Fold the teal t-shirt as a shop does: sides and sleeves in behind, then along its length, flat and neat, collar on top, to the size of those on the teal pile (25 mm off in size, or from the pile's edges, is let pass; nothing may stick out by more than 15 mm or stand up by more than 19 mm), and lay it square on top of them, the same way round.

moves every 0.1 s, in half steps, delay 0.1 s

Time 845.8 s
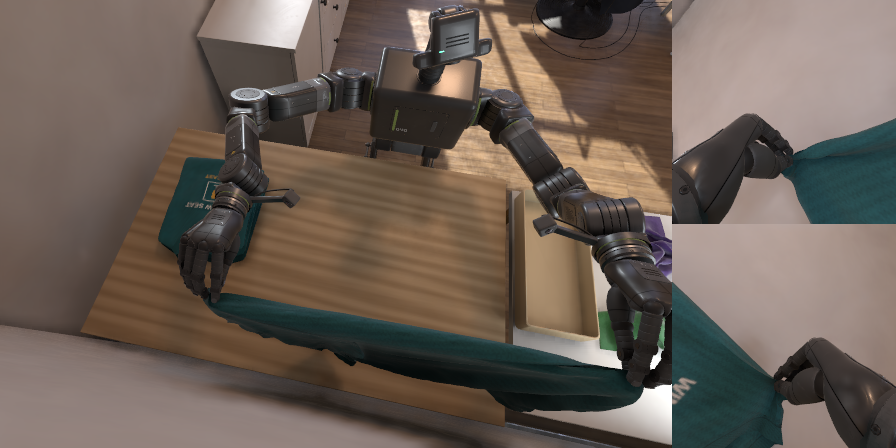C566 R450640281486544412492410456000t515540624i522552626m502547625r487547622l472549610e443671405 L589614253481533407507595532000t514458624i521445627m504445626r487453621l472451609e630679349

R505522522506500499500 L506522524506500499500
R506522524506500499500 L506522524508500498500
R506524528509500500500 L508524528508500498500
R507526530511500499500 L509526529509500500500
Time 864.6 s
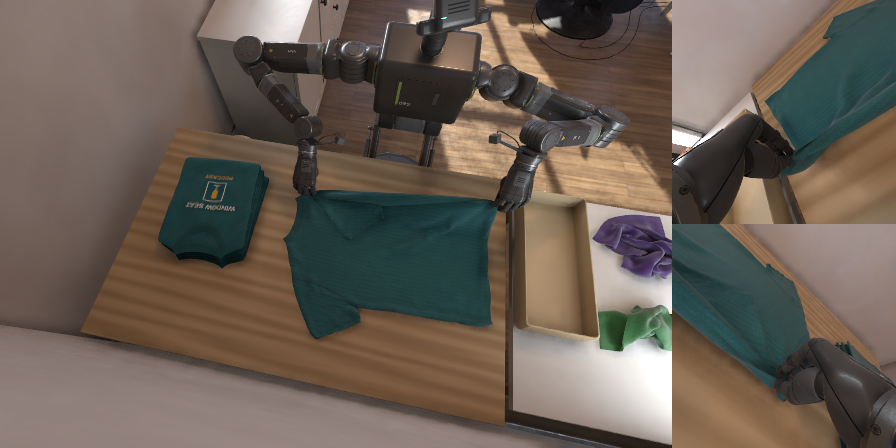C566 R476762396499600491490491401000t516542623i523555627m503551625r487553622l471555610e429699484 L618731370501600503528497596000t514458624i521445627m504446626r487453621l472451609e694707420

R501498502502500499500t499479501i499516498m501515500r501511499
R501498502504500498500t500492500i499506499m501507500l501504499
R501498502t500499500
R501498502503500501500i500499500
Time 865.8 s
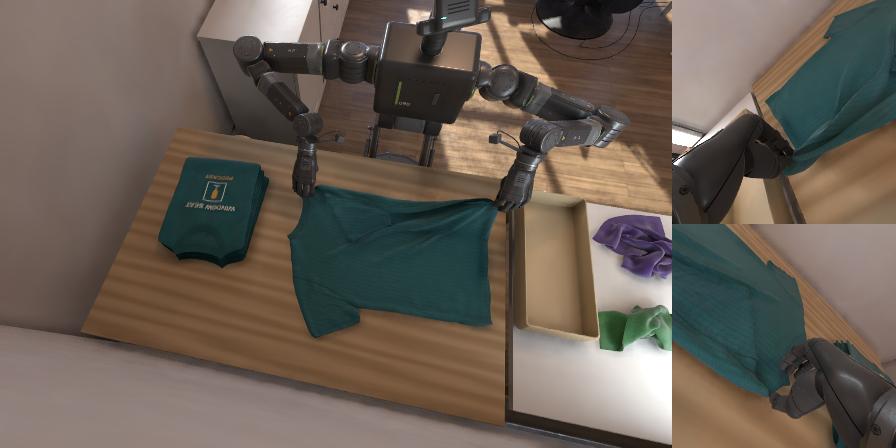C566 R476757397499600498489498401036t515521624i521572625m504573625r488573622l472575609e429698483 L618731370501600503528497596000t514458624i521445627m504446626r487453621l472451609e694707420

R504460491
R510460488502500499500
R514458484
R517460477
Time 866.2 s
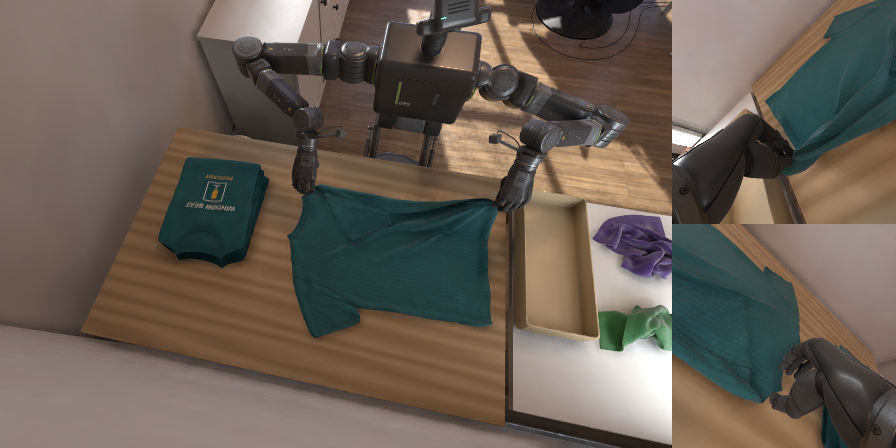C566 R478748395500600499488499401036t515521624i521572625m504573625r488573622l472575609e428697478 L618731370501600503528497596000t514458624i521445627m504446626r487453621l472451609e694707420

R521462475
R522464473
R523466470e503478451
R525472471
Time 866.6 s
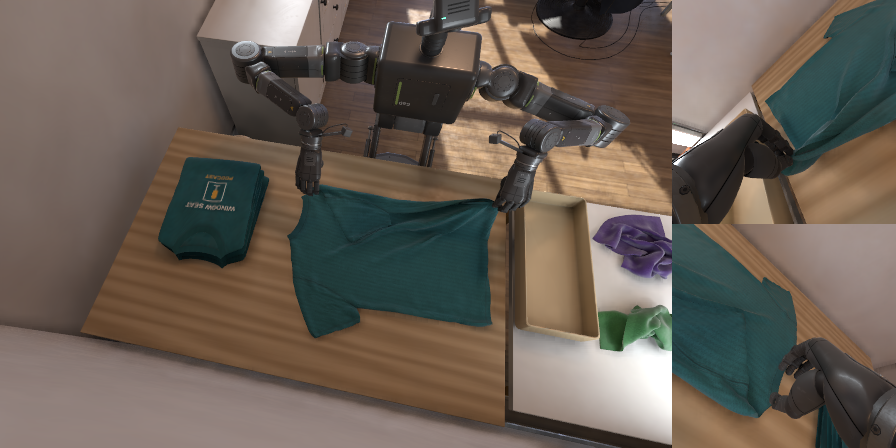C566 R482741390500600500488500401036t515521624i521572625m504573625r488573622l472575609e428695471 L618731370501600503528497596000t514458624i521445627m504446626r487453621l472451609e694707420

R524476472
R521482475
R517484477
R511490487
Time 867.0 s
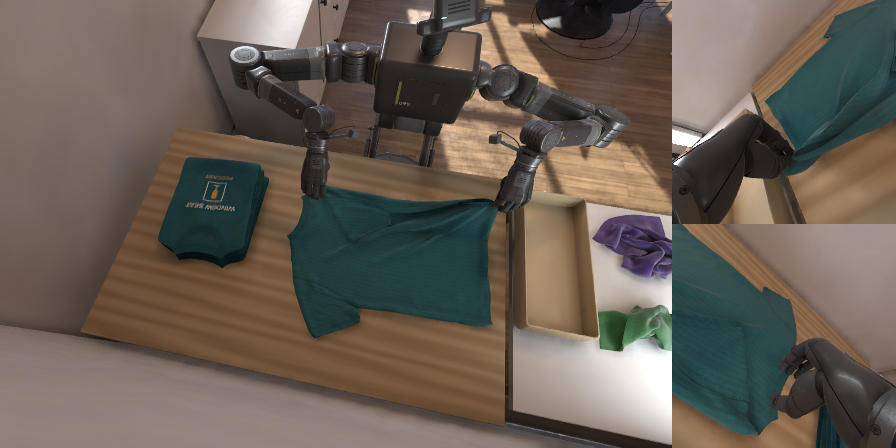C566 R487736384500600500488500401036t515521624i521572625m504573625r488573622l472575609e430690459 L618731370501600503528497596000t514458624i521445627m504446626r487453621l472451609e694707420

R503496496
hold
hold
hold
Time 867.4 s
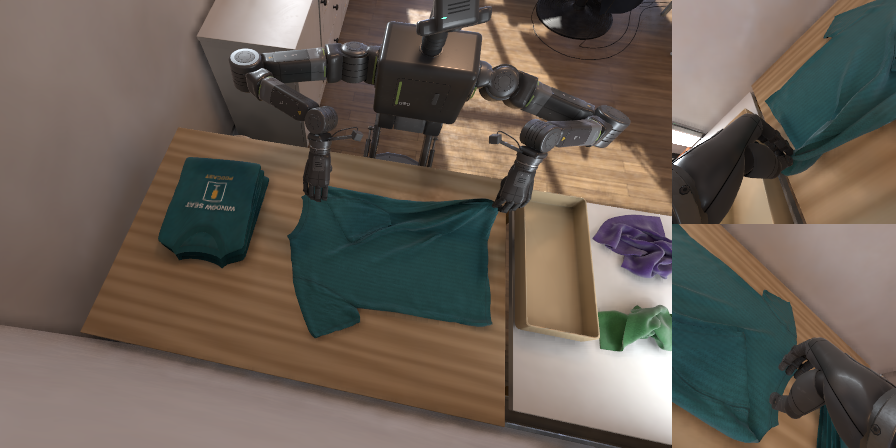C566 R488735382500600500488500401036t515521624i521572625m504573625r488573622l472575609e430690459 L618731370501600503528497596000t514458624i521445627m504446626r487453621l472451609e694707420

hold
hold
R502500499
hold
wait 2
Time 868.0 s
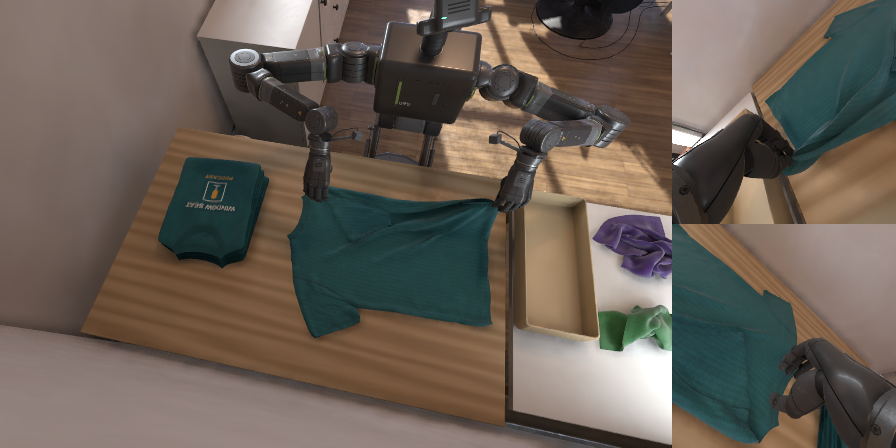C566 R488735382500600500488500401036t515521624i521572625m504573625r488573622l472575609e430690458 L618731370501600503528497596000t514458624i521445627m504446626r487453621l472451609e694707420

L500498500
L498498496 B498500500
L498498492 B496500500
L497498490 B494500500
L497498486 B492500500
L497498481 B490500500
